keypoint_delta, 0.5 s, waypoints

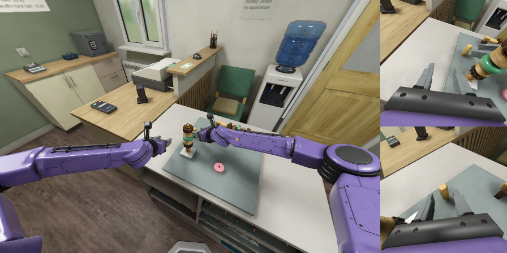R 47 515 509, -44 57 69, 84 0 54, 47. L -126 472 411, 23 57 79, 96 -1 -28, 47. Base. Camera 607, 0 68 73, 100 0 0

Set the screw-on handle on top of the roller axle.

R499501501500499500501499500 L496508502494499504493499499 B500500501
